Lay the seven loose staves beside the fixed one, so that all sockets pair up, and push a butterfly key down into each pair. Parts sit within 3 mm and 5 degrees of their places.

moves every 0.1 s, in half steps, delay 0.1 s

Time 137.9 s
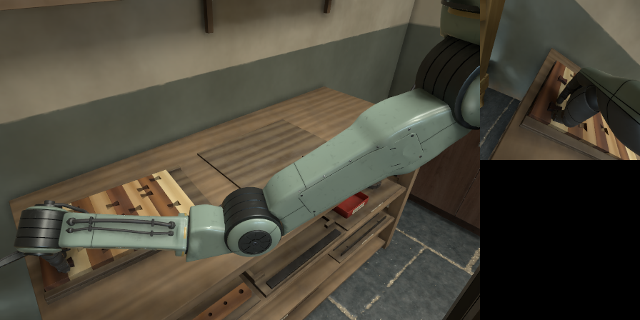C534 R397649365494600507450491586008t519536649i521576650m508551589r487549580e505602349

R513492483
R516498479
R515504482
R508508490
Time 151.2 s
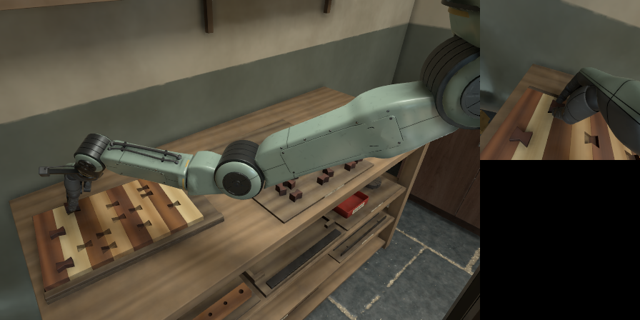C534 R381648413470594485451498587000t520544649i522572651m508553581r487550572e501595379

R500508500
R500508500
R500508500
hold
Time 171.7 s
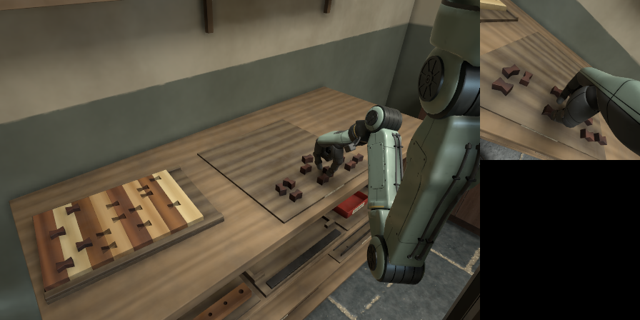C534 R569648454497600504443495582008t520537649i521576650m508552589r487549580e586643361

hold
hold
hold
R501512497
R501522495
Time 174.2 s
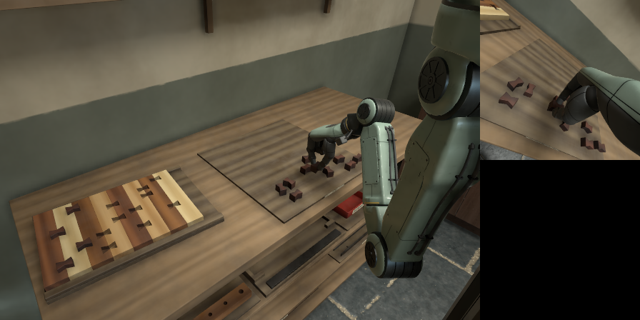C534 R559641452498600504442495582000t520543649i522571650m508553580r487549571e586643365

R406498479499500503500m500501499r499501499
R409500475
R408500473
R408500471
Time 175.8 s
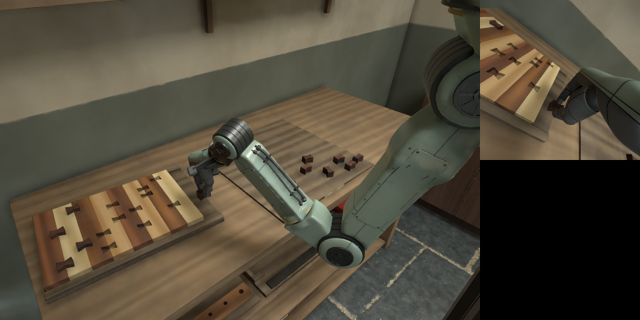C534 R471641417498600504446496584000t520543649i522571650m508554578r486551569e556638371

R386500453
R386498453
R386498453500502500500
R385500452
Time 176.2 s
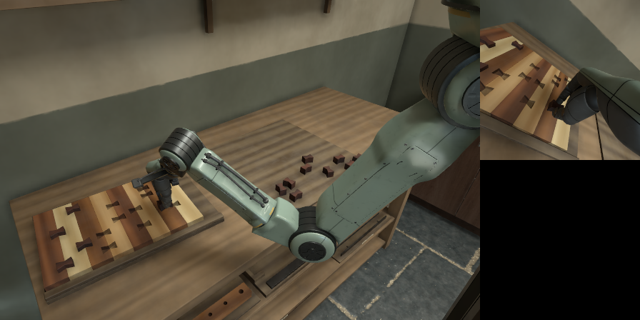C534 R445641406498600504447496585000t520543649i522571650m508554578r486551569e538631369

R388500452501502502500
R395500455
R409502461
R441512475499500503500
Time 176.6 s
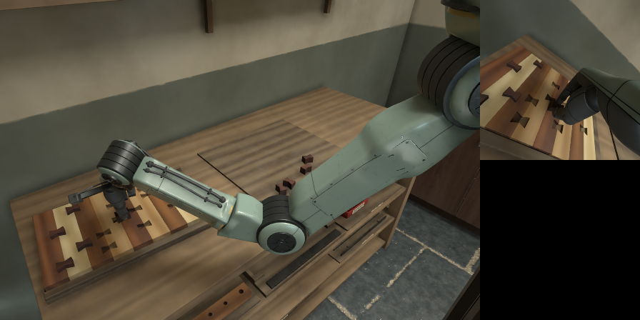C534 R420641395499600505448495586000t520543649i522571650m508554578r486551569e519619364

R472518488
R486518496
R492516498
R495512499
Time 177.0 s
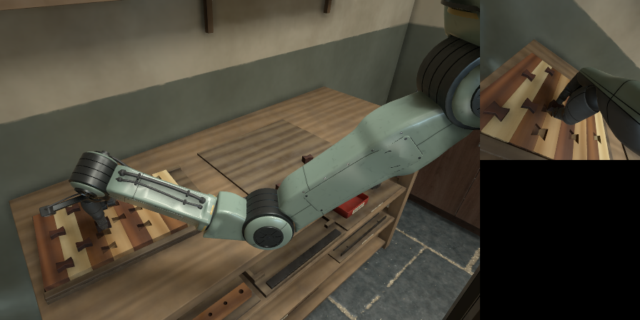C534 R411644391498600505449495586000t520543649i522571650m508554578r486551569e514614362

R496506500
R498502501
hold
hold
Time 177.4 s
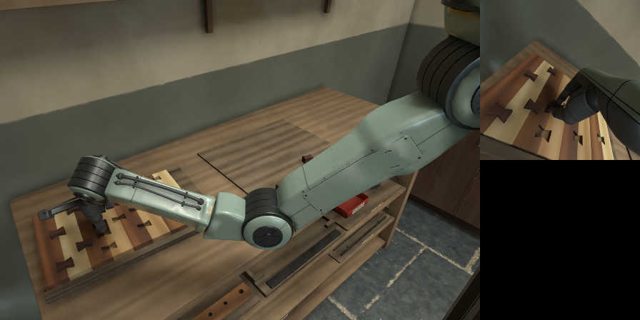C534 R410645391498600504448495586000t520543649i522571650m508554578r486551569e514613362

hold
R500500500500502500500
hold
R500500500
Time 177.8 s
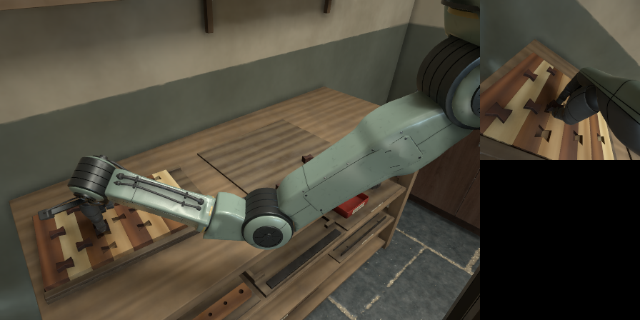C534 R410646391498600504449495586000t520543649i522571650m508554578r486551569e514613362

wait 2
R502506499502500503500
R502510499503500505500
R502510499
R500508500
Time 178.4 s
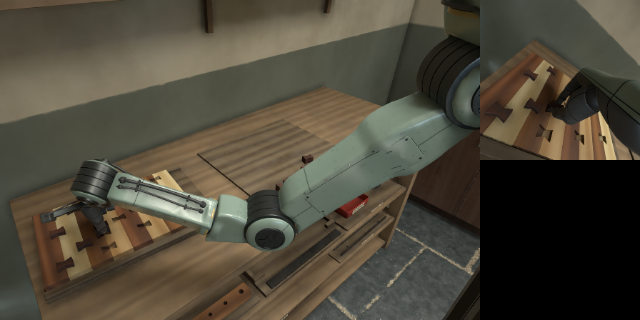C534 R410647391496600506449493586000t520543649i522571650m508554578r486551569e515615362

R500508500
R500506500
R500508500
R500508500
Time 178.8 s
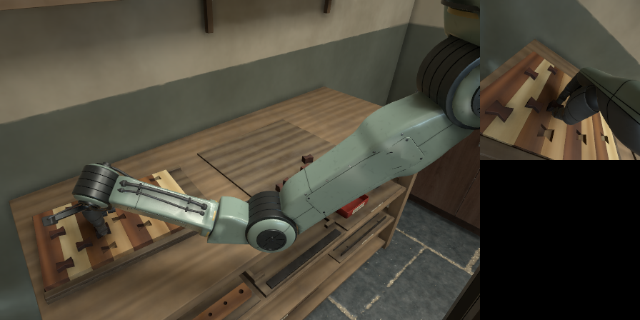C534 R410649391496600506449493586000t520543649i522571650m508554578r486551569e515615362

hold
hold
R500500500t501505499i501493498
hold
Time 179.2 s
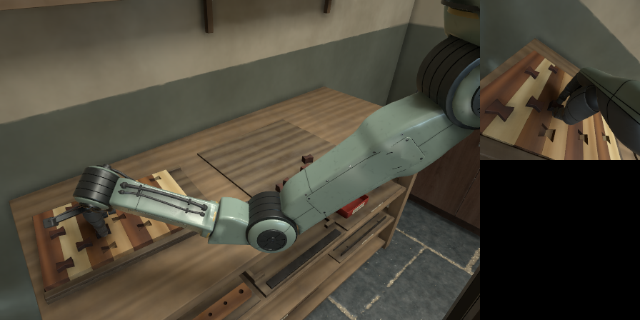C534 R410650391496600506449493586000t520543649i522571650m508554578r486551569e516615362

Rt501504499i501495498
Rt500502500i500499500
Rt500500499i500501500
Ri500501500
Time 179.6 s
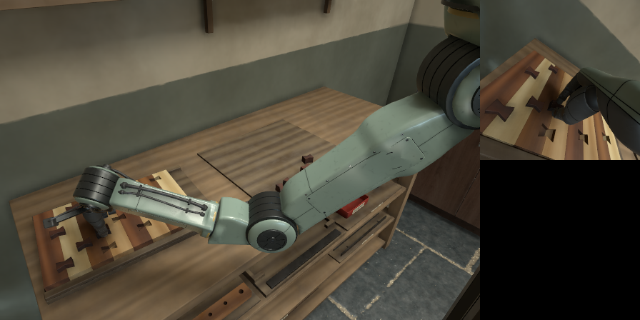C534 R410650391495600506449493586001t520542649i522571650m508554578r486551569e516615362

Rt500499500i500501500
Rt500499500i500501500
Rt500497500i499504500
Rt500497500
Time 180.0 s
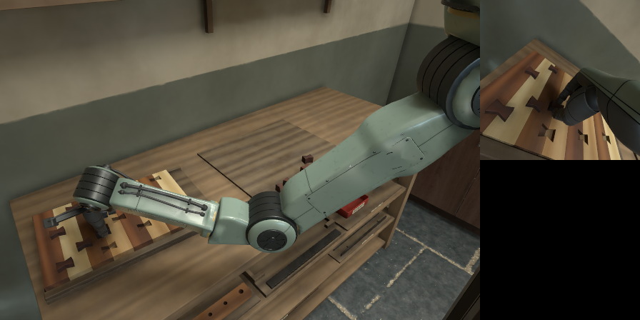C534 R410650391495600506449493586003t520541649i522573650m508554578r486551569e516615362

Rt500496500i499502500m500498504r500499504
Rm500499506r500499506
Rm500501505r500499507
Rm500501505r501499506
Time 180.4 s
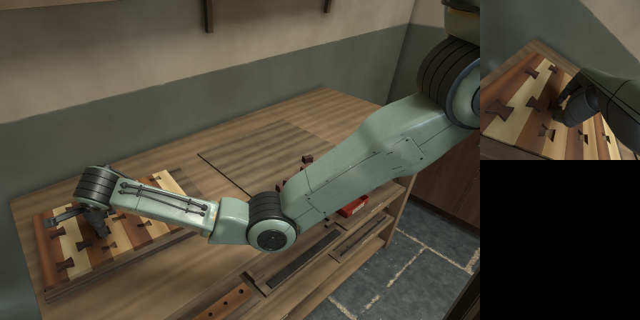C534 R410650391495600506449493586008t520537649i521576650m508552581r486550572e516615362

Rm500501504r501499505
hold
Rm500500503
hold
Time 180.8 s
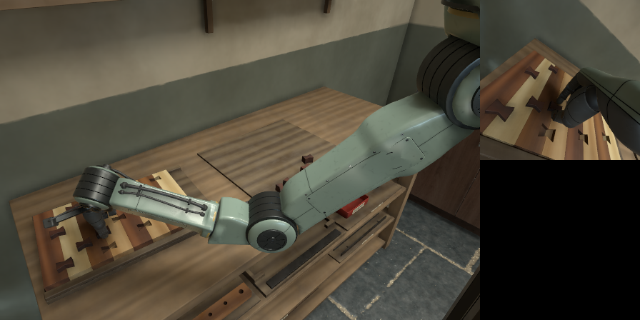C534 R410650391495600506449493586008t520537649i521576650m508553587r487548579e516615362

R500492500
R502486499m500499502
R507486491
R513492483
R514498480
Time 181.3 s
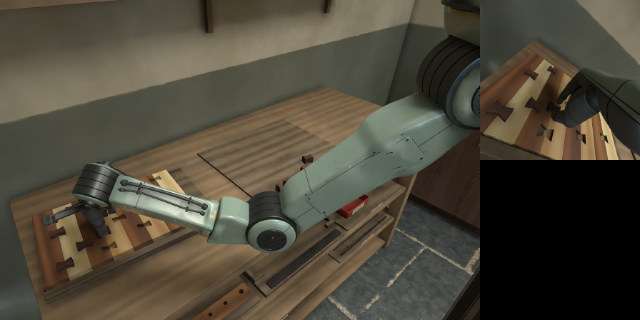C534 R411647390495600506449493586008t520537649i521576650m508552590r487548580e516615362

R513504483
R508506490
R502508496
R500506500
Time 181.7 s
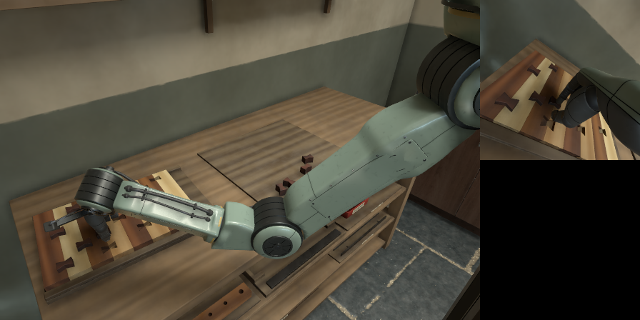C534 R413648386495600506449493586008t520537649i521576650m508552590r487548580e518617360

hold
hold
R500494500
R500486500i500501500
R500486500
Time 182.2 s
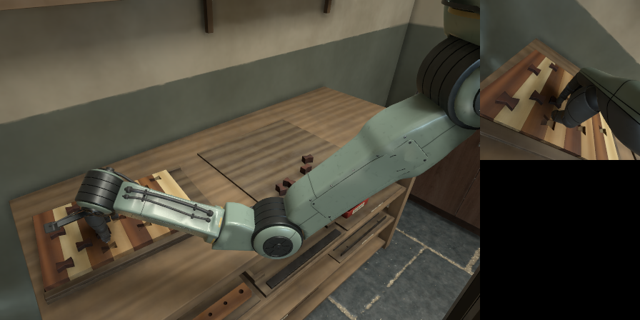C534 R414648386495600506449493586008t520537649i521575650m508552590r487548580e518617360

hold
hold
hold
R500496500
R500486500e499486498
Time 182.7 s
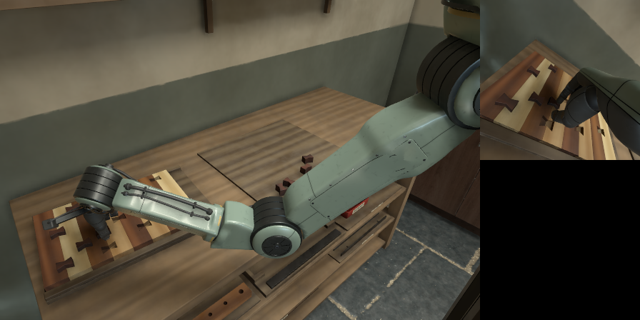C534 R414646386495600506449493586008t520537649i521576650m508552590r487548580e517617360

R500472500e499470498
R500460500e499460498
R500450500e497458499
R500450500e497458499
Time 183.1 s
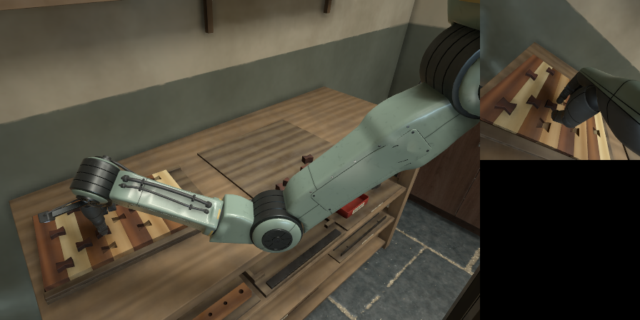C534 R413640386495600506449493586008t520537649i521576650m508552590r487548580e517612360

R501456502e497458499
R501460502e500458500
R500458500e499458498
R500462500e499460498
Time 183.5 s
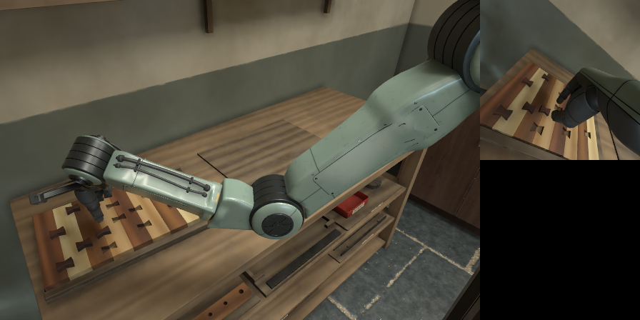C534 R413630386495600506449493586008t520537649i521576650m508552590r487548580e517602360

R500462500e499460498
R500462500e502460499
R500458500e499458498
R502462499e502460499
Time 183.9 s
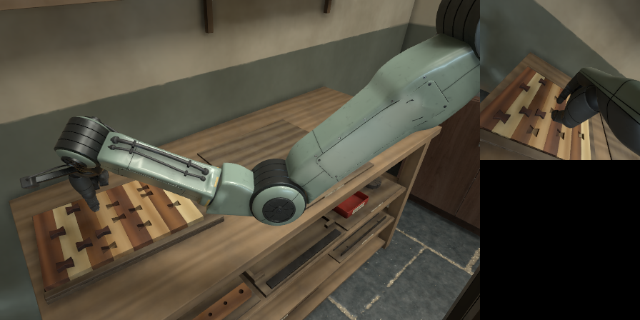C534 R413621386495600506449493586008t520537649i521576650m508552590r487548580e517593360

R500474500e503464498
R500490500e502480499
hold
hold
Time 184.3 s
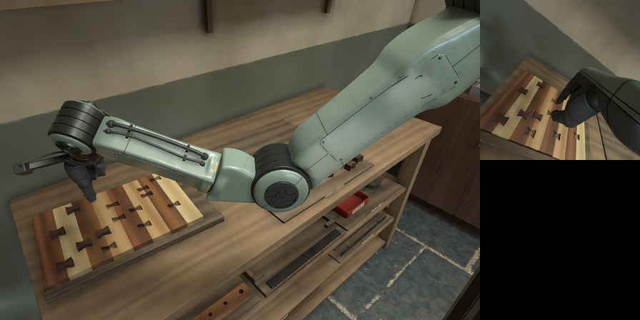C534 R413615386495600506449493586008t520537649i521576650m508552590r487548580e517586360

hold
hold
R529504513502492499500
R560512527502482496500
